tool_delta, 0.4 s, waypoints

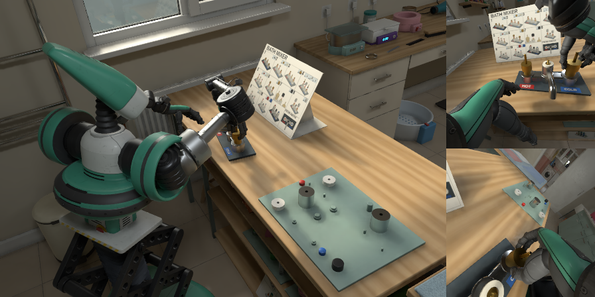R -23 837 1268, 0 100 0, 56 0 -83, 38, tips 15 17 124, 24 69 125, 6 70 125, -10 43 55, -22 41 51. L -217 853 1362, 36 89 -29, -70 5 -72, 96, tips 15 12 123, 21 -106 124, 4 -106 125, -13 -107 122, -28 -104 102. Base. Camera 927, -6 58 81, 100 10 0

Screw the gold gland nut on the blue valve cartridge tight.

R500497499500500423506t500500500i500505500m500505500r500499502l500499501 L500500500 B500500500
